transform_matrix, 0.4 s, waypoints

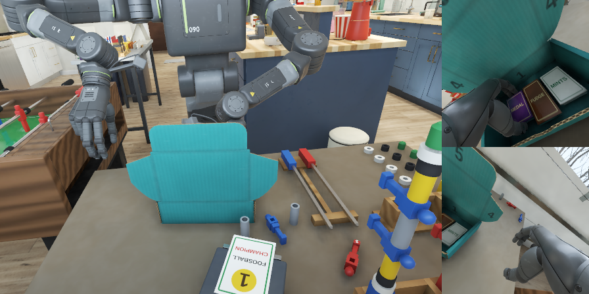R 487 -288 166, 2 0 -100, 99 -16 2, 60, tips 15 9 125, 24 84 125, 7 84 125, -10 40 67, -22 39 59. L 556 -15 22, 2 0 -100, -99 16 -2, 66, tips 15 -7 124, 23 -88 125, 6 -88 125, -10 -42 56, -22 -41 51. Base. Camera 1067 -78 450, -87 9 -48, 13 99 -5
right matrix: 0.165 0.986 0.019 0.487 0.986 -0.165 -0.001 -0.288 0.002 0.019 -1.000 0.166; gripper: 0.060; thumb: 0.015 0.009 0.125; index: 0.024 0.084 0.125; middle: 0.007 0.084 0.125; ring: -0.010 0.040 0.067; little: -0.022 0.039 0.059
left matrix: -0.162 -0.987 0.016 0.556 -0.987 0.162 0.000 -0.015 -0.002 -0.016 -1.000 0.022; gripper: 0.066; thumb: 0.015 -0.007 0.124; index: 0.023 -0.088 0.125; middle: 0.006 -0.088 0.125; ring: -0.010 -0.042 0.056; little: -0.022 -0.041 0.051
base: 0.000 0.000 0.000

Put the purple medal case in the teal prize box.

right matrix: 0.165 0.986 0.019 0.487 0.986 -0.165 -0.002 -0.287 0.001 0.019 -1.000 0.166; index: 0.024 0.085 0.125; middle: 0.007 0.085 0.125; little: -0.021 0.039 0.059
left matrix: -0.162 -0.987 0.017 0.557 -0.987 0.162 0.000 -0.013 -0.002 -0.016 -1.000 0.021; gripper: 0.065; thumb: 0.015 -0.006 0.124; ring: -0.010 -0.042 0.057; little: -0.021 -0.041 0.051
